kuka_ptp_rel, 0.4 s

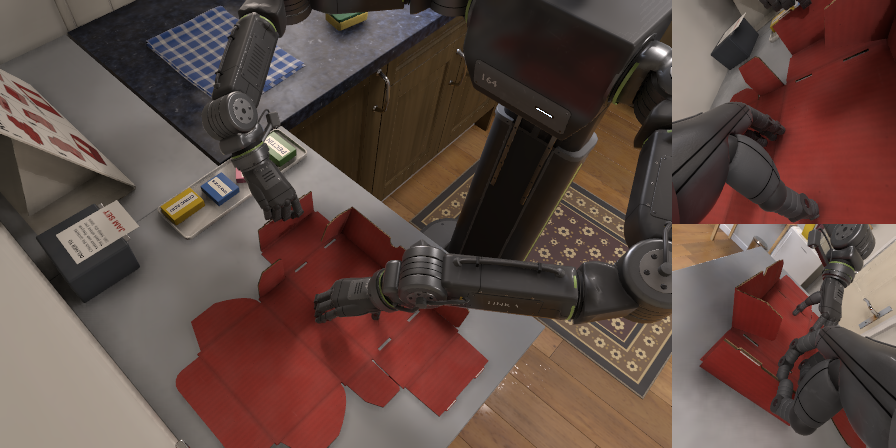R joints 84 50 -95 85 126 -57 -67, 534 -178 54, 1 9 -100, 6 99 9, 0, tips 14 34 85, 19 43 91, 5 37 53, -9 36 48, -18 35 43. L joints 75 30 -88 85 79 -46 -2, 569 22 14, 1 -1 -100, -53 84 -2, 77, tips 13 4 104, 17 -85 105, 4 -86 105, -10 -86 102, -24 -85 87. Torso joints 748. Base. Camera 886 275 841, -42 -39 -82, -70 71 2

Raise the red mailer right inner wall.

R: PTP_REL {A1 0.72, A2 1.26, A3 0.59, A4 -0.48, A5 0.64, A6 -1.96, A7 -0.88}
R: GRIP(26.5)
R: SET_thumb({thumb_x -1.1, thumb_y -20.6, thumb_z 3.0})
R: SET_index({index_x -2.2, index_y 23.3, index_z 3.0})
R: SET_middle({middle_x 0.0, middle_y -1.2, middle_z 7.4})
R: SET_ring({ring_x 0.2, ring_y -1.5, ring_z 4.6})
R: SET_little({little_x 0.1, little_y -1.8, little_z 3.6})
L: PTP_REL {A1 0.05, A2 0.14, A3 -0.04, A4 0.38, A5 -0.25, A6 0.01, A7 0.34}
L: GRIP(75.6)
L: SET_thumb({thumb_x 1.1, thumb_y 0.6, thumb_z -0.6})
